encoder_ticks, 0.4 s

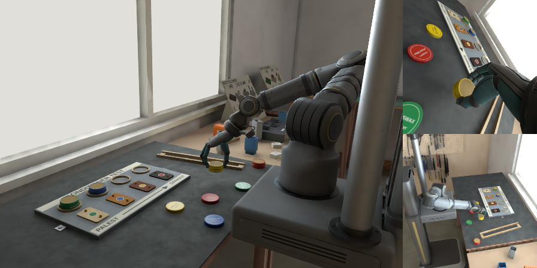R joints -69 -64 -103 132 -59 29 -29, 370 -132 61, 0 0 -100, 87 50 0, 42, tips 13 11 105, 18 65 105, 3 65 105. Torso joints 553. Base. Camera -66 758 453, 46 -84 -28, -87 -49 2
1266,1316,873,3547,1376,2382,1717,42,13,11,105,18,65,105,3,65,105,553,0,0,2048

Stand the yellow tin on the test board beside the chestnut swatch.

952,1401,799,3433,1350,2290,1938,27,13,22,104,17,57,104,3,61,104,553,0,0,2048
